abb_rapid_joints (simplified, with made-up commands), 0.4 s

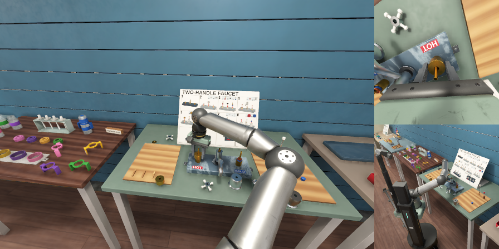R joints -91 -65 -86 96 -63 92 -107, 439 -324 74, -2 1 -100, 91 42 -1, 43. Torso joints 376. Base. Camera 3 94 594, 68 -54 -49, -62 -79 0
MoveAbsJ [-90.9,-64.5,-85.9,95.5,-63.4,92.4,-107.0], v10, fine, tool0;
g_MoveTo 42.7;
Set_torso [376.5];
Set_base [0.0,0.0,0.0];

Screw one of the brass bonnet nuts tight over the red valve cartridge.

MoveAbsJ [-90.9,-61.5,-89.2,95.7,-60.9,89.2,-80.7], v40, fine, tool0;
g_MoveTo 32.7;
Set_torso [377.4];
